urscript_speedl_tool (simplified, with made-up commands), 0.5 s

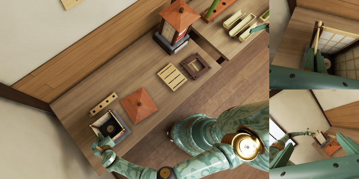R 593 647 452, -95 7 -30, -25 35 90, 110. L -206 999 17, -47 67 58, 78 0 63, 4. Base. Camera 1215, 1 96 29, 100 -1 0

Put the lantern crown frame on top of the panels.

right: speedl(in_tool([0.000, 0.000, 0.000, 0.00, 0.00, 0.00]), a=5)
right: rq_move(0)
left: speedl(in_tool([0.000, 0.000, 0.000, 0.00, 0.00, 0.00]), a=5)
left: rq_move(185)
set_base([0.000, 0.000, 0.000])
